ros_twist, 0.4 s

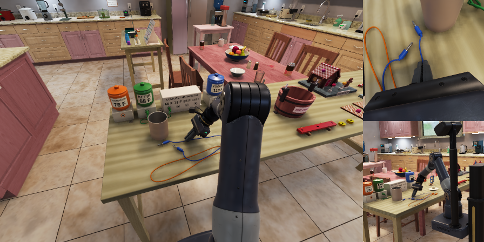R 546 -31 18, 2 63 -78, 100 -3 1, 3. Base. Head -14 40. Camera 24 132 588, 74 -19 -64, -24 -97 0

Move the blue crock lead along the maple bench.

twist: {linear: {x: 0.028, y: -0.107, z: -0.003}, angular: {x: 0.00, y: 0.00, z: 0.00}}
gripper: {position: 0.004}
cmd_vel: {linear: {x: 0.000, y: 0.000}, angular: {z: 0.000}}
head: {pan: 0.00, tilt: 0.00}
